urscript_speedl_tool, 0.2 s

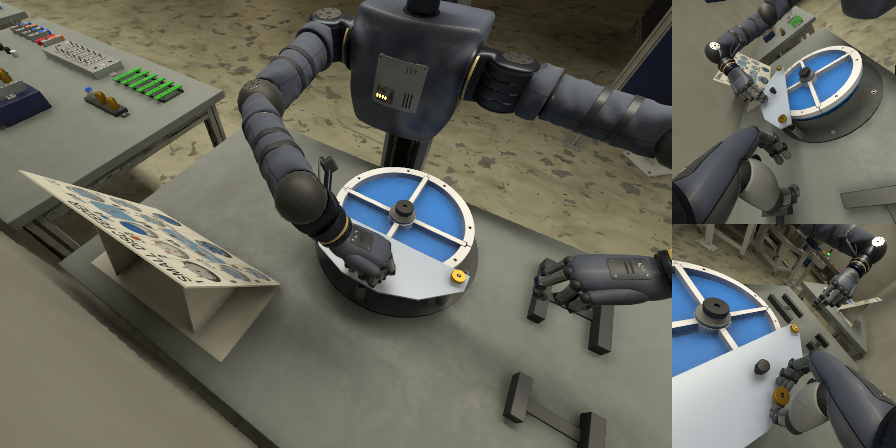R 61 509 278, 0 100 0, 98 0 -18, 28, tips 15 25 125, 24 69 126, 6 67 126, -10 41 66, -21 39 60. L 381 469 211, 0 100 0, 96 0 -26, 36, tips 15 -21 124, 24 -72 126, 6 -72 126, -10 -40 66, -21 -39 59. Base. Camera 641, 1 80 60, 100 -1 0

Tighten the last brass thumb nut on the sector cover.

speedl(in_tool([-0.005, -0.002, -0.001, -0.02, 0.02, -1.21]), a=5) # right
rq_move(242) # right
set_thumb([0.005, -0.004, -0.005]) # right
set_index([-0.004, 0.013, -0.005]) # right
set_middle([0.000, 0.015, -0.004]) # right
set_ring([0.000, 0.000, -0.006]) # right
set_little([0.000, 0.000, 0.000]) # right
speedl(in_tool([0.000, 0.000, 0.000, 0.00, 0.00, 0.00]), a=5) # left
rq_move(158) # left
set_thumb([0.000, 0.000, 0.000]) # left
set_index([0.000, 0.000, 0.000]) # left
set_middle([0.000, 0.000, 0.000]) # left
set_ring([0.000, 0.000, 0.000]) # left
set_little([0.000, 0.000, 0.000]) # left
set_base([0.000, 0.000, 0.00])
